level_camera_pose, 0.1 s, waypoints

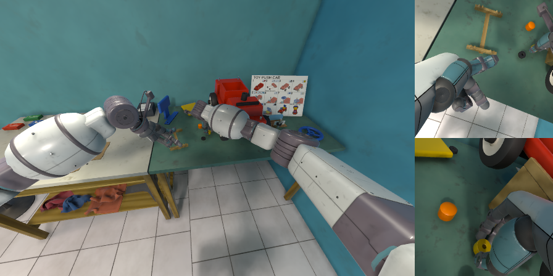R 8 585 738, 0 100 0, 53 0 85, 20, tips 21 38 153, 34 79 154, 9 78 154. L -125 418 436, 81 58 -8, 44 -69 -57, 0, tips 81 -107 104, 24 -71 156, 8 -54 93. Base. Head -9 41. Camera 1414, 0 66 75, 100 0 0
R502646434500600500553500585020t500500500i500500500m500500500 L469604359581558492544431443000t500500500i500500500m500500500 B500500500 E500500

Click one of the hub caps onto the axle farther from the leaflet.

R502626432500600500553500585005t504533487i498483494m499485493 L481612376590544502540419457000t454555492i499499499m500499500 E499500
